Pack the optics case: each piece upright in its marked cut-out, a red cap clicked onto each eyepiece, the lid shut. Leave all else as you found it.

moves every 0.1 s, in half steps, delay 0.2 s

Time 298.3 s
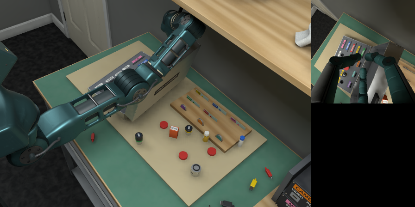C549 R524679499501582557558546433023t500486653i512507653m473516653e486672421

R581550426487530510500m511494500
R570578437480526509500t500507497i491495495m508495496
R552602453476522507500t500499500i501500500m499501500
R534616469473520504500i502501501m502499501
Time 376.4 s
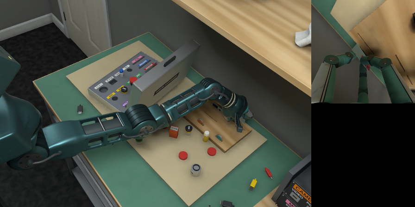C549 R582734453533586538416508553016t500475655i501501647m481511656e490693411

R466432543545546531500
R466432543544546532500
R466432543543546534500
R465436541543544534500
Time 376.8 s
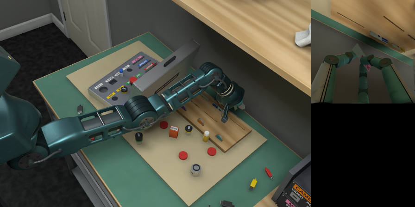C549 R576720462531578554439473574016t500475655i501501647m481511656e490684413

R464434543543544536500
R464436543541544538500
R464436546540544539500
R462440544541542541500
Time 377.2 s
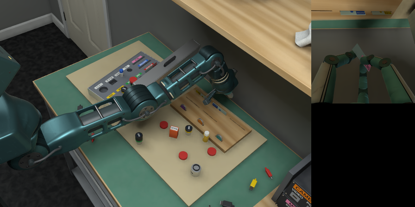C549 R569706471533567566474439575016t500475655i501501647m481511656e490674415

R461440546541540541500
R462444547540540542500
R461446551539540546500
R459450553537538548500
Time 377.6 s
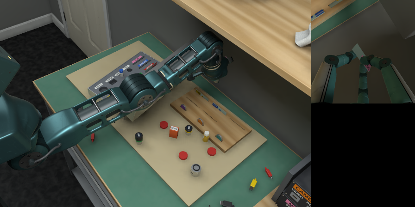C549 R561694481537557574515418556016t500475655i501501647m481511656e489666416

R457454555537538548500
R454462558536538549500
R451474564532538554500
R448480570526538554500
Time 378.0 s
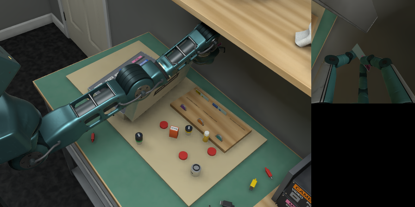C549 R552683492540550577554419524016t500475655i501501647m481511656e486663419

R443488573520540554500
R436498574516542555500
R433508571512544556500
R433518566507546555500
